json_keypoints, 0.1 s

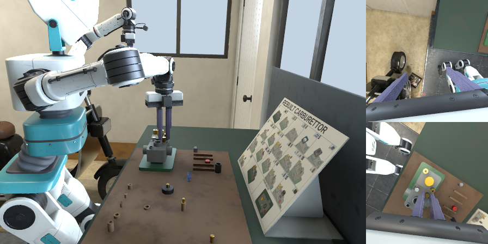R 435 -141 112, 0 0 -100, 99 12 0, 17. L 336 414 318, 0 0 -100, 0 -100 0, 128. Base. Camera 293 -1062 455, 21 93 -29, 98 -22 2
{"right": {"points": [434.8, -140.4, 231.7, 416.4, -143.0, 111.7, 452.9, -138.6, 111.7]}, "left": {"points": [336.4, 413.7, 437.6, 336.4, 339.6, 317.6, 336.4, 487.6, 317.5]}, "base": [0.0, 0.0, 0.000]}

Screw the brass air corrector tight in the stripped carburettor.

{"right": {"points": [434.6, -140.2, 231.6, 424.5, -141.7, 111.6, 444.4, -139.3, 111.6]}, "left": {"points": [336.5, 413.5, 437.8, 336.6, 339.4, 317.9, 336.5, 487.4, 317.8]}}
